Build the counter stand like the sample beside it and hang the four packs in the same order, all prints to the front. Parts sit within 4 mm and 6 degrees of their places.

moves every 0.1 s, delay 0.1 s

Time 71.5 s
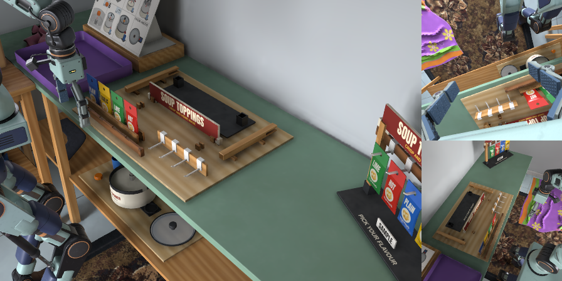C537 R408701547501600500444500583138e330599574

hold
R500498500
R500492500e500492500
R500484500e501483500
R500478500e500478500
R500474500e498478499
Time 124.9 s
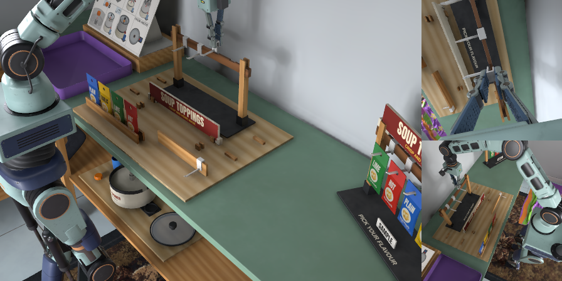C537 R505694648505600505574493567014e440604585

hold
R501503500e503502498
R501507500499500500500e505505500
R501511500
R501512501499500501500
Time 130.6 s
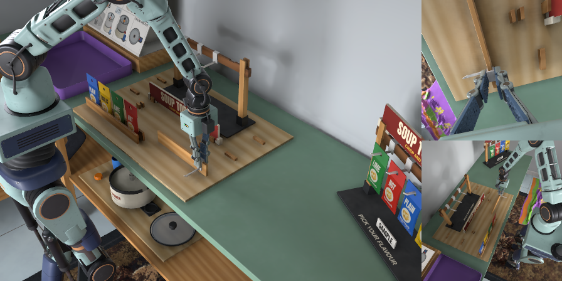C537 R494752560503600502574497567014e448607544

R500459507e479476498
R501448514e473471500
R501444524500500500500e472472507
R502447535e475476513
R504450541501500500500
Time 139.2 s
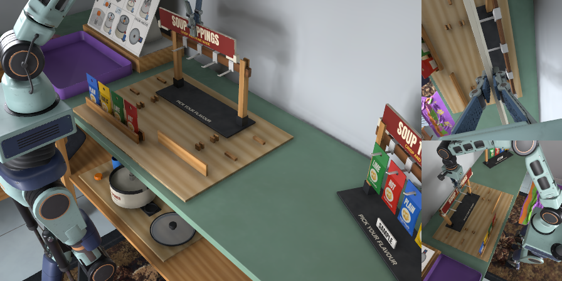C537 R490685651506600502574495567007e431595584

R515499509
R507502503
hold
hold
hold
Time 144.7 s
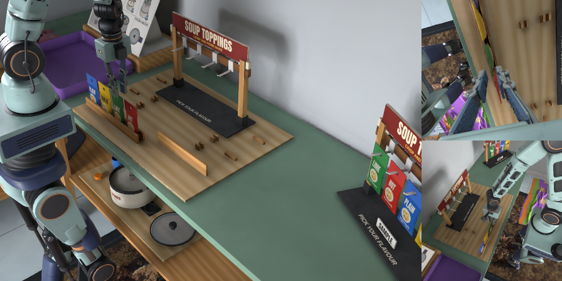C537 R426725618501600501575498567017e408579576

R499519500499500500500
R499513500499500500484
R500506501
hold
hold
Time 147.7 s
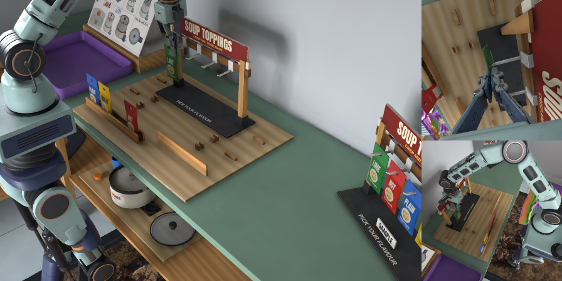C537 R469711663504600502574496567001e430599593

R505503505501500499500
R506502506502500498500
R507501506
R509501507501500498500
R509501508502500498500
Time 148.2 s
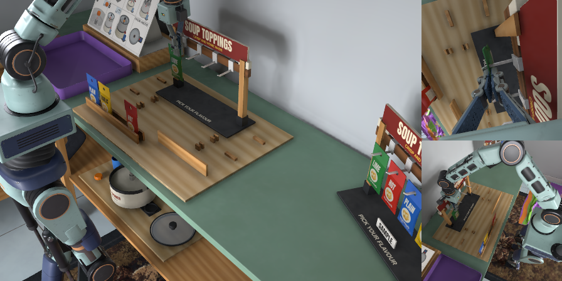C537 R473712666505600504574493567001e431602595

R507501507
R504500503501500499500
R501500501
R500500500
hold
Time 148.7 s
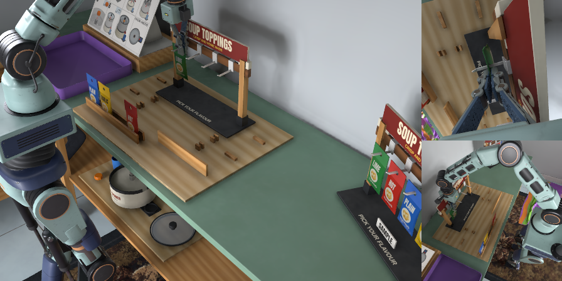C537 R476713669508600506574490567001e432603596

R500500500500500500510
R500500500500500500507
hold
hold
R500498500
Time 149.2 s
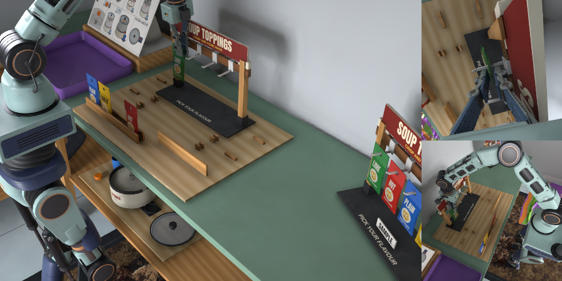C537 R476713669508600506574490567013e432603596

R500489500501500499500
R499479499502500498500
R496468494503500497500
R493463488503500496500e482472477
R486474476
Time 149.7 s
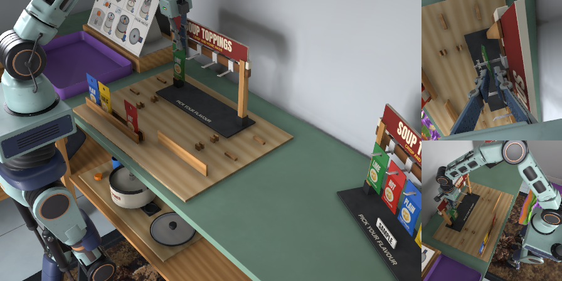C537 R475704668511599509573486567013e428597592

R480491463500500500513
R476506455499500502500
R474514452498501503500
R474518452497501504500
R474519452496500504500
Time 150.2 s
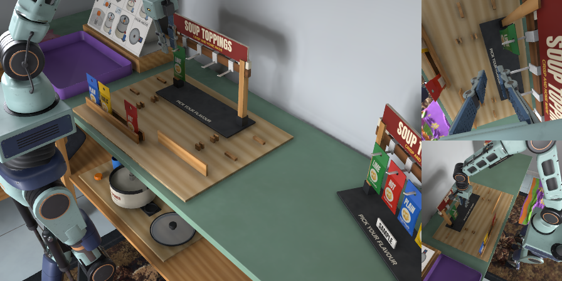C537 R464701648511599510574485566026e417584578

R474520452496500504500e490491483
R474521453497500504500e492493484
R474522453497500503500e492494487
R475523454497500503500
R476522457497500503500
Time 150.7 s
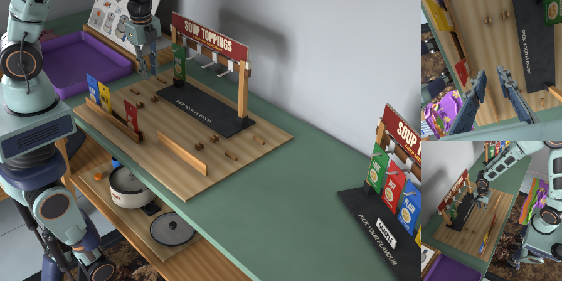C537 R450712621505600504574493567026e411578569

R479518463497500503500
R485513473498500502500
R490509482
R495505491499500501500
hold
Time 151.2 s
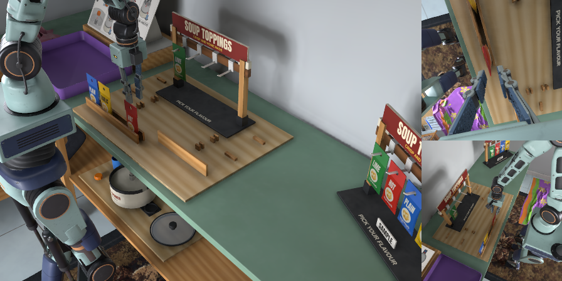C537 R440721604502600501574498567026e409577566

hold
hold
hold
R500507500500500500491
R500514500
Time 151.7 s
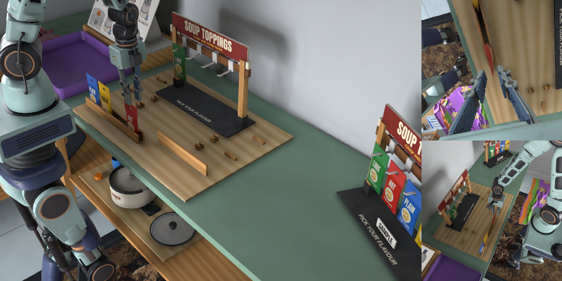C537 R439722603501600501574499567026e409577566

R500519499
R500521500
R500518500
R501513500500501500483
R500506499
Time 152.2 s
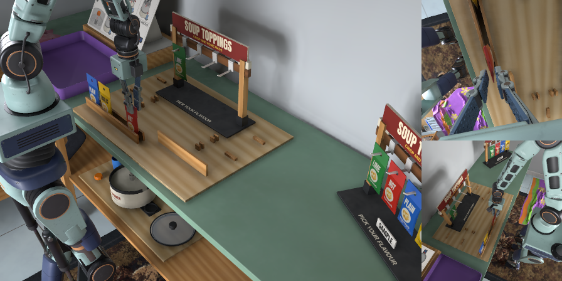C537 R439731603501600501574499567017e417582572

R500502500500500500500
R500500500
R500498500
R500489500
R500478500
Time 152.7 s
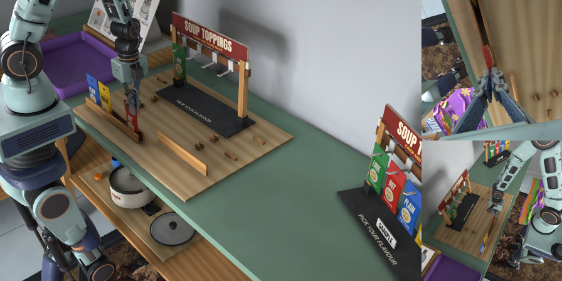C537 R440733603501600500575499566001e418583573

R501466502
R504456506
R512453514500500500500
R520456524501499500500e484494491
R528469533501499500500e507503500
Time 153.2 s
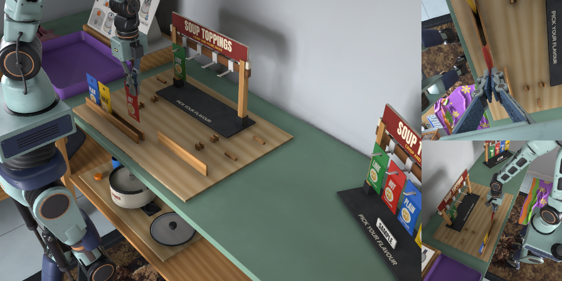C537 R441716605501600501575498566001e403575564

R535484538501500499500e525510509
R540498542
R540507541
R541511540
R540511538
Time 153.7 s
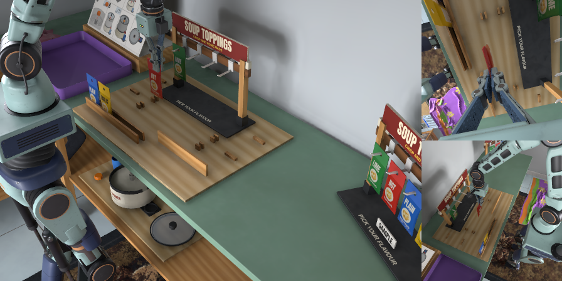C537 R461706626502600501574498567001e417582570

R537510536501499498500
R532509533
R524506523e518519512
R516503515
R508501507
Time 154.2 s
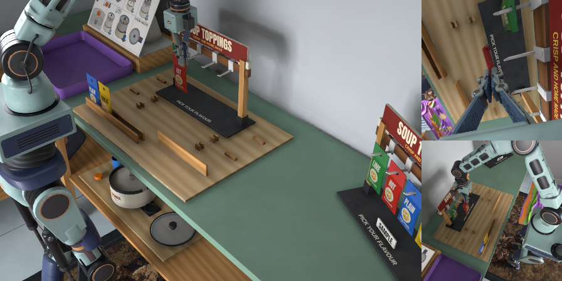C537 R479711644503600501574497567001e433595582

hold
hold
hold
R502500502501501500500
R504501504
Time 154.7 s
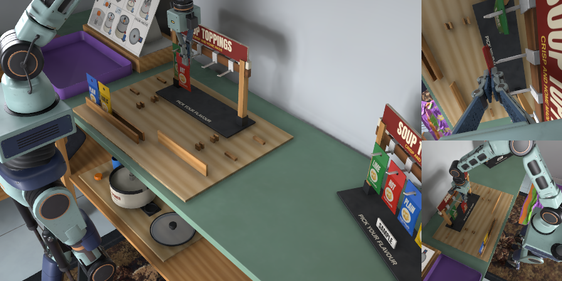C537 R481711646503600502574496567001e434597582

R505501505
R505501506
R506501505500500499500
R506502505
R506503505501500499500
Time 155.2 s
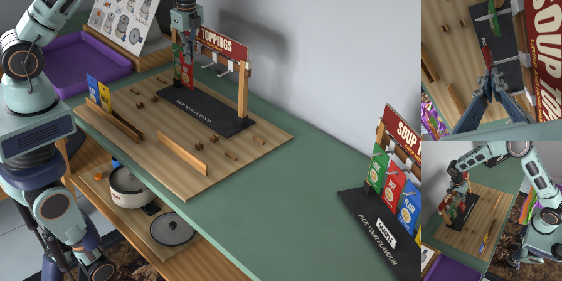C537 R483711648504600503574496567001e435599584

R506503505502500498500
R507501507
R508500508501500498500
R509501508501500498500
R507501506
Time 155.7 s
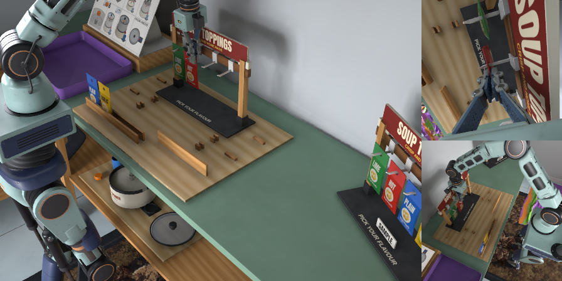C537 R487712651506600505574492566001e437601586

R504501503501500499500
hold
hold
hold
R501500500500500500510
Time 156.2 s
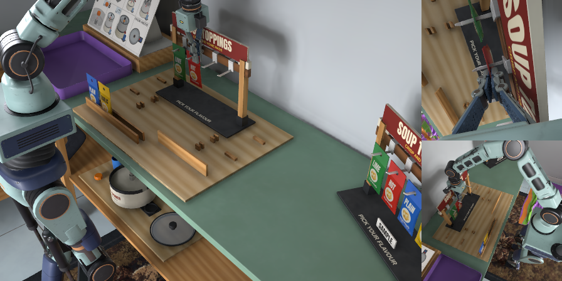C537 R489713653508600506574490566001e437602587

R500500500500500500507
R500500500
hold
R500498500
R500489500501500499500
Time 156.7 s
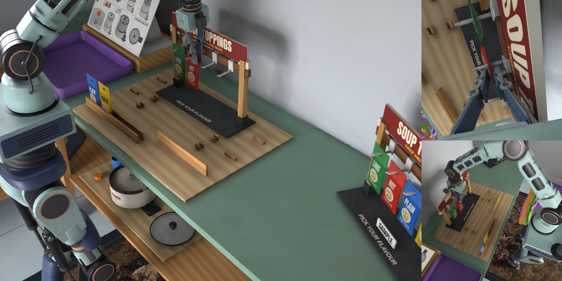C537 R489713653508599506574490566013e437602587

R498478499502500498500
R493467499504500497500
R486462499504500496500
R471473498e475475487
R457489499500500500513e476480491
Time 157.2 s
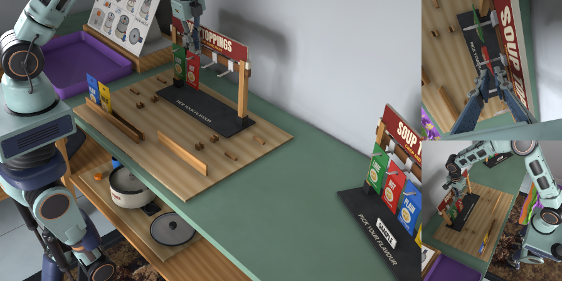C537 R486700653513599511574483566013e429593582

R450505499499500501500e477485497
R444513499498500503500e479488502
R442516498497500503500e482491504
R444517497497500503500
R444518496497500504500
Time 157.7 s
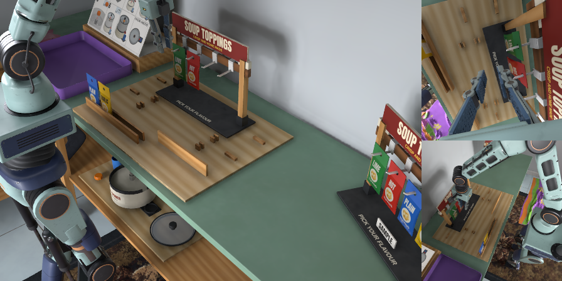C537 R461700653511599510574485566026e417584580

R443518496498500504500
R445518496498500503500
R444519495498500503500
R445519495497500503500
R446519495498500503500
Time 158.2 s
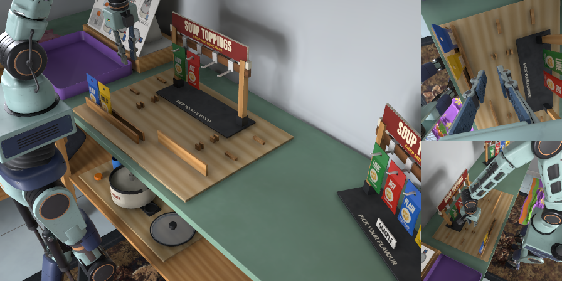C537 R427712650506600505574492566026e408582584

R449518495498500503500
R454516495498500503500e494503513
R467512497e497503510
R480508498
R490503499500500501500
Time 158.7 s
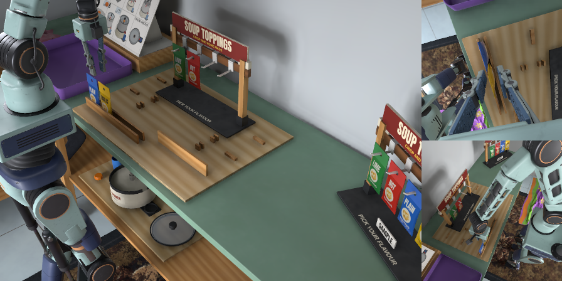C537 R402721648502600501575497566026e402582591

R497501500
hold
hold
R500506500500500501491
R500513500
